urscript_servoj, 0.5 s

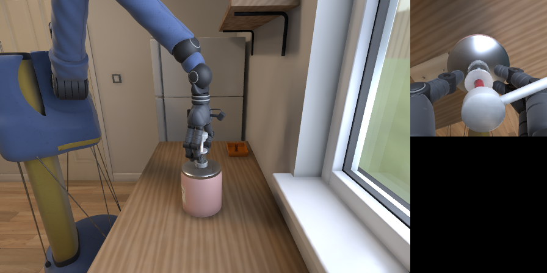R joints -6 145 -46 112 -24 34 -98, 418 -800 221, -1 0 -100, -85 -52 1, 51, tips 0 -37 176, 15 36 178, -15 36 178. Torso joints 626. Base. Camera 55 -1435 548, 48 81 -34, 86 -52 -1
servoj([-0.1085, 2.5263, -0.7959, 1.9618, -0.4172, 0.5974, -1.7142])
rq_move(170)
set_thumb([0.000, -0.037, 0.176])
set_index([0.015, 0.036, 0.178])
set_middle([-0.015, 0.036, 0.178])
set_torso([0.626])
set_base([0.000, 0.000, 0.0000])

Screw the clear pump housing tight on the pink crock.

servoj([-0.1471, 2.5614, -0.8280, 1.9661, -0.3299, 0.6040, -2.6381])
set_thumb([0.000, -0.038, 0.176])
set_index([0.015, 0.035, 0.178])
set_base([0.000, 0.000, 0.0001])
